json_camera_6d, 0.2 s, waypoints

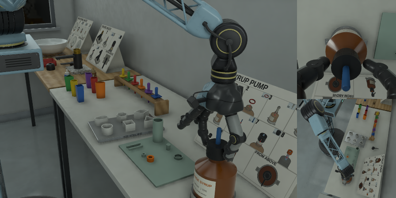R 179 119 811, -1 93 36, -48 -32 82, 64, tips 0 -45 175, 30 122 159, 0 43 178, -30 125 157. Camera 576, 0 -93 -36
{"arm": {"position": [0.179, 0.119, 0.811], "rotation": [-0.878, 0.166, -0.449, -0.478, -0.317, 0.819], "gripper": 0.064, "thumb": [0.000, -0.045, 0.175], "index": [0.030, 0.122, 0.159], "middle": [0.000, 0.043, 0.178], "ring": [-0.030, 0.125, 0.157]}}

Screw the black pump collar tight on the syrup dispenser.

{"arm": {"position": [0.178, 0.120, 0.811], "rotation": [-0.621, 0.275, -0.734, -0.783, -0.227, 0.579], "gripper": 0.065, "thumb": [0.000, -0.045, 0.176], "index": [0.030, 0.125, 0.156], "middle": [0.000, 0.044, 0.178], "ring": [-0.030, 0.124, 0.157]}}
